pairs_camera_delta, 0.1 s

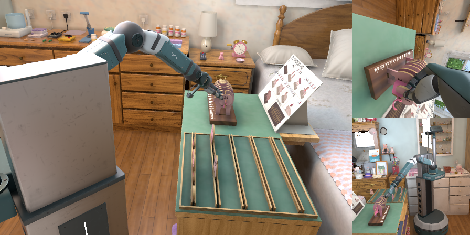R 208 -99 1344, 76 59 28, -4 -39 92, 0, tips 16 39 124, 20 55 125, 5 53 125. Base. Camera 706, 3 -87 -49

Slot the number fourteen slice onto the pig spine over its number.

position x=+0 y=+12 z=+7 rotation rx=+0.1 ry=+0.0 rz=-0.1 grip=-1 thumb thumb_x=-1 thumb_y=+16 thumb_z=-6 index index_x=+0 index_y=-8 index_z=-3 middle middle_x=-1 middle_y=-9 middle_z=-4 | base forward=+0 left=+0 turn_left=+0.0
